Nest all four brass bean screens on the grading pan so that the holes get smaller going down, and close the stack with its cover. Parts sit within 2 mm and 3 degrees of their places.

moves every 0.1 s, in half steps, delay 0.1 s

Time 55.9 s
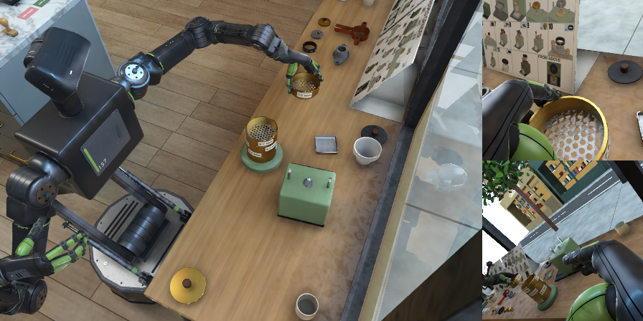C555 R388699342540514591592493461096t515488623i521606624m504606625r487607622l472604602e337769325 L539731485518593469407506464096t519504624i523390623m503396625r478409623l468404607e453715538

L433444433498528500500
L431446431498526500500
L431450431500524502500
L431454429500522502500
L431470429500518500500
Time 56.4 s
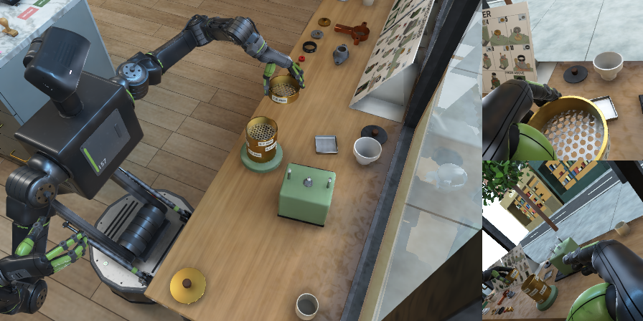C555 R388699342540514591592493460096t515488623i521606624m504606625r487607622l472604602e337769325 L520717467510593465401506487096t519504624i523390623m503396625r478409623l468404607e455713536

L433490433500516500500
L443510445
L457524459
L472532474
L486532486e492498510
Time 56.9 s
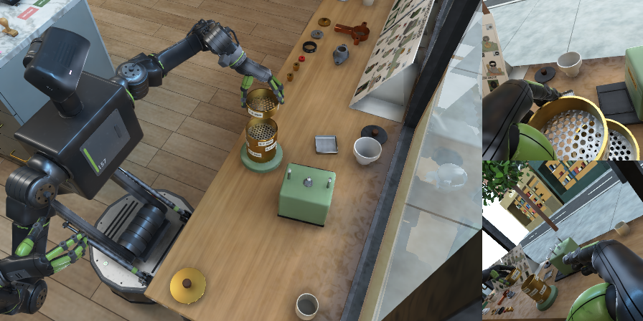C555 R388699342540514591592493460096t515488623i521606624m504606625r487607622l472604602e337769325 L503717451507593465400506497096t519504624i523390623m503396625r478409623l468404607e460714531

L496524496e488496512
L500514500e492504510
L500508500e496502504
hold
hold
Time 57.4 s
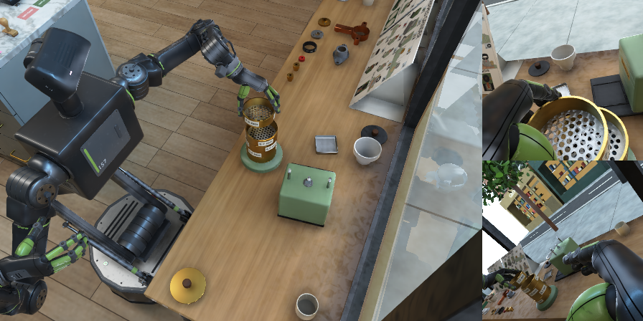C555 R388699342540514591592493460096t515488623i521606624m504606625r487607622l472604602e337769325 L501723450506593465400506498096t519504624i523390623m503396625r478409623l468404607e458714533

hold
L504500488502500498500
L506500476
L508502468504500496500
L508504470504500496500
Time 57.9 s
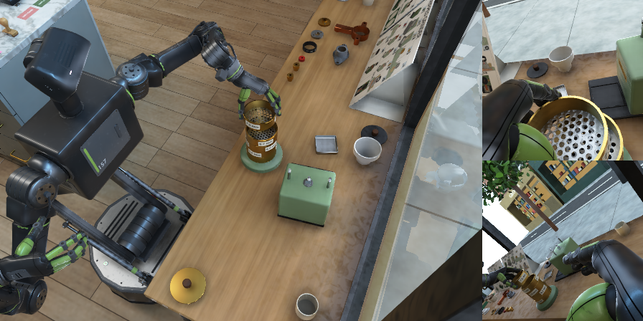C555 R388699342540514591592493460096t515488623i521606624m504606625r487607622l472604602e337769325 L502723446507594466400507498096t519504624i523390623m503396625r478409623l468404607e461715531

L506508478
L504512488
L500512496
L500508500
L500506500
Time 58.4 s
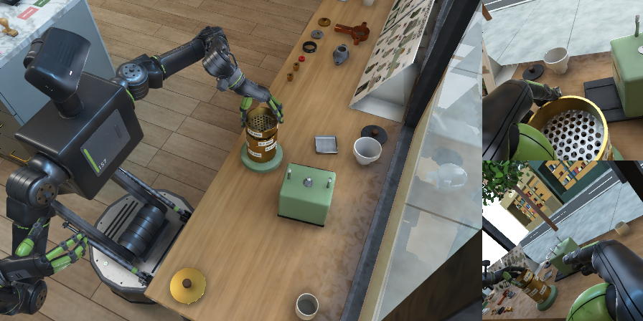C555 R388699342540514591592493460096t515488623i521606624m504606625r487607622l472604602e337769325 L503727442508594467400508498096t519504624i523390623m503396625r478409623l468404607e465717526

L500506500
L500506500
L500506500
L498508500
L498508500
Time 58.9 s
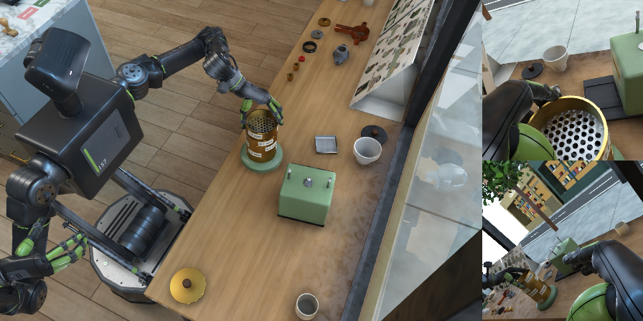C555 R388699342540514591592493460096t515488623i521606624m504606625r487607622l472604602e337769325 L504729442508594467400508498096t519504624i523390623m503396625r478409623l468404607e464717527

L500504500
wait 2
L500500500t496491501i500501501m501511501r501508500l502499500
Lt501500500i500501500m500501500r501500500l499500500
Lt500502500i500498499m500498500r500498500l499498499
Lt500503500i500493496m500496499r500496500l500496498
